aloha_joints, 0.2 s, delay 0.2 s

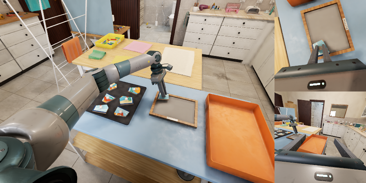R joints -44 24 66 141 112 -48 138, 339 -450 272, 93 36 -7, 36 -93 -3, 128. L joints 69 25 -66 62 -95 82 -60, 748 143 54, -1 -37 -93, -100 2 0, 18. Torso joints 706. Base. Head 26 43. Camera 128 35 637, 66 32 -68, 44 -90 0
[1.200, 0.440, -1.151, 1.090, -1.658, 1.433, -1.043, 0.14, -0.773, 0.411, 1.157, 2.455, 1.958, -0.842, 2.414, 1.00, 0.706, 0.000, 0.000, 0.000, 0.453, 0.744]

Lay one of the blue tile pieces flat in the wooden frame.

[1.188, 0.438, -1.154, 1.083, -1.662, 1.420, -1.051, 0.00, -0.773, 0.411, 1.156, 2.455, 1.958, -0.842, 2.414, 1.00, 0.706, 0.000, 0.000, 0.000, 0.450, 0.744]
